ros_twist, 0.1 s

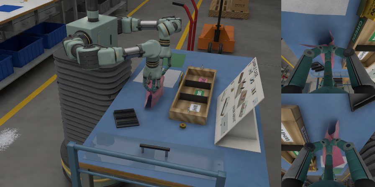R 504 -193 117, -4 19 -98, -95 30 9, 0, tips 0 -6 147, 7 7 147, -5 6 148. L 461 11 118, 4 -19 -98, 75 65 -10, 0, tips 0 9 147, 3 -5 146, -7 -4 148. Base. Camera 1043 -1383 831, -40 78 -49, 89 46 1

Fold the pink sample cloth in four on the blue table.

right_twist: {linear: {x: 0.040, y: 0.007, z: -0.032}, angular: {x: 0.00, y: 0.00, z: 0.00}}
right_gripper: {position: 0.011}
right_thumb: {thumb_x: 0.000, thumb_y: 0.000, thumb_z: 0.000}
right_index: {index_x: 0.000, index_y: 0.000, index_z: 0.000}
right_middle: {middle_x: 0.000, middle_y: 0.000, middle_z: 0.000}
left_twist: {linear: {x: 0.031, y: 0.017, z: -0.034}, angular: {x: 0.00, y: 0.00, z: 0.00}}
left_gripper: {position: 0.009}
left_thumb: {thumb_x: 0.000, thumb_y: 0.000, thumb_z: 0.000}
left_index: {index_x: 0.000, index_y: 0.000, index_z: 0.000}
left_middle: {middle_x: 0.000, middle_y: 0.000, middle_z: 0.000}
cmd_vel: {linear: {x: 0.000, y: 0.000}, angular: {z: 0.00}}
